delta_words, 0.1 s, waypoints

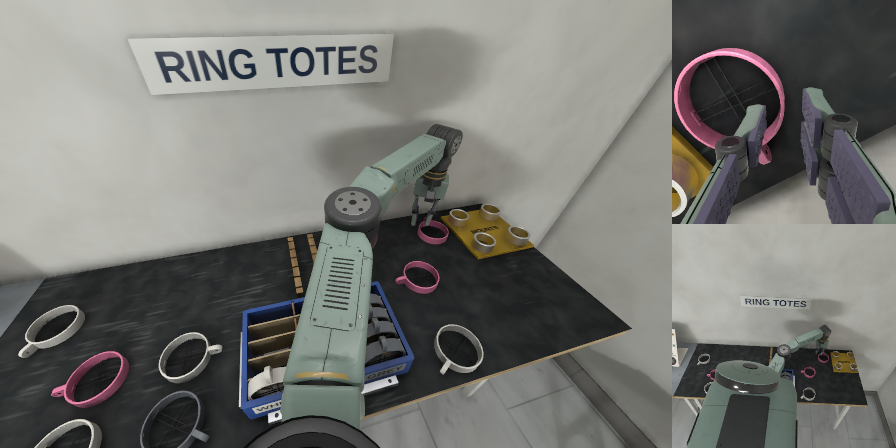R 264 491 612, 0 100 0, -95 0 32, 26. Base. Head -13 40. Camera 546, 0 64 77, 100 0 0

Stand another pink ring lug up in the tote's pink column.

R down 22 B500501500
